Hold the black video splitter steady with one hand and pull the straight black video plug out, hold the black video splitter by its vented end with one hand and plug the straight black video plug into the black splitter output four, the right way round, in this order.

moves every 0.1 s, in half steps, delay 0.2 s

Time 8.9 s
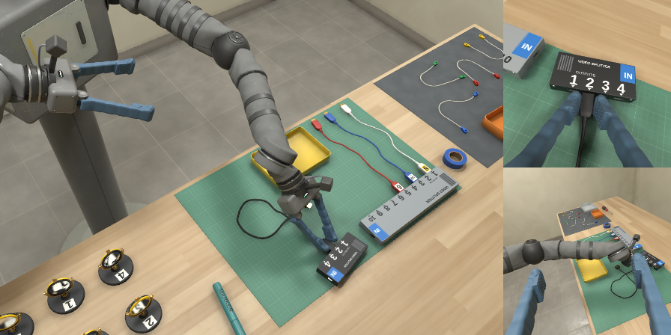C550 R452650426586537536538502408124e360686357 L551747397553572456438498422018e492687505

L459500510503446503500e471446428
L461500510503446503500e458450419
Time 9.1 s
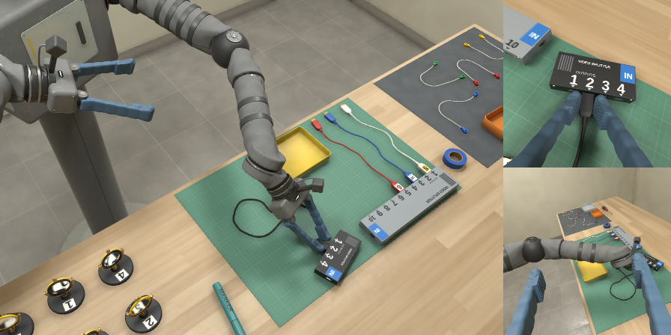C550 R452650426586537536538502408124e360686357 L548747397558573463449498414018e491684502

L461500508502444500500e445456412
L464500506502446500500e436464410
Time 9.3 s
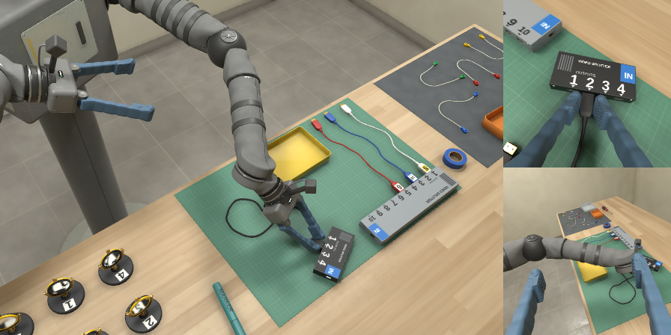C550 R452650426586537536538502408124e360686357 L545747398562573473462498408018e489679496

L468500505503452503500e432474416
L472500504502460502517e436486429
